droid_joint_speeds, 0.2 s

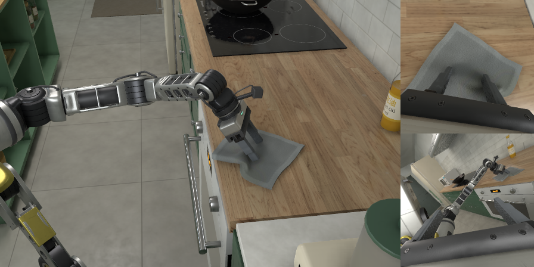R joints 89 54 -45 105 -31 61 -12, 351 -88 1153, -9 99 -12, 93 4 -35, 110. L joints 89 55 -61 65 -121 84 29, 607 496 928, 52 24 -82, 42 -91 0, 64. Torso joints 219. Camera 1020 -246 1616, -50 62 -61, 78 62 -1

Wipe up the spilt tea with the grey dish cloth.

[0.00, 0.00, 0.00, 0.00, 0.00, 0.00, 0.00, 0.00, 0.08, -0.11, 0.01, -0.57, -0.01, -0.20, -0.40, 0.42, 0.000]
